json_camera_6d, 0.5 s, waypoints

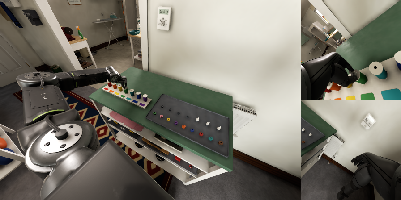R 536 254 138, 0 70 72, 61 -57 55, 81, tips 13 -10 103, 18 89 104, 3 90 105, -11 90 102, -24 88 86. L -195 -103 772, 1 66 75, -18 74 -65, 3, tips 12 -28 104, 14 -50 106, 6 -38 52, -9 -36 47, -18 -35 43. Base. Head 38 46. Camera 559, 0 -70 -72
{"right": {"position": [0.536, 0.254, 0.138], "rotation": [-0.790, -0.440, 0.426, 0.613, -0.566, 0.552], "gripper": 0.081, "thumb": [0.013, -0.010, 0.103], "index": [0.018, 0.089, 0.104], "middle": [0.003, 0.090, 0.105], "ring": [-0.011, 0.090, 0.102], "little": [-0.024, 0.088, 0.086]}, "left": {"position": [-0.195, -0.103, 0.772], "rotation": [0.983, 0.127, -0.130, -0.182, 0.739, -0.649], "gripper": 0.003, "thumb": [0.012, -0.028, 0.104], "index": [0.014, -0.050, 0.106], "middle": [0.006, -0.038, 0.052], "ring": [-0.009, -0.036, 0.047], "little": [-0.018, -0.035, 0.043]}, "base": [0.000, 0.000, 0.000], "head": [0.660, 0.800]}

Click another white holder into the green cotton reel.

{"right": {"position": [0.536, 0.253, 0.138], "rotation": [-0.790, -0.439, 0.427, 0.613, -0.566, 0.552], "gripper": 0.081, "thumb": [0.013, -0.010, 0.103], "index": [0.018, 0.089, 0.104], "middle": [0.003, 0.090, 0.105], "ring": [-0.011, 0.090, 0.102], "little": [-0.024, 0.088, 0.086]}, "left": {"position": [-0.196, -0.100, 0.775], "rotation": [0.983, 0.127, -0.129, -0.181, 0.737, -0.652], "gripper": 0.007, "thumb": [0.012, -0.025, 0.104], "index": [0.013, -0.053, 0.105], "middle": [0.006, -0.038, 0.053], "ring": [-0.009, -0.036, 0.047], "little": [-0.018, -0.035, 0.043]}, "base": [0.000, 0.000, 0.000], "head": [0.658, 0.800]}
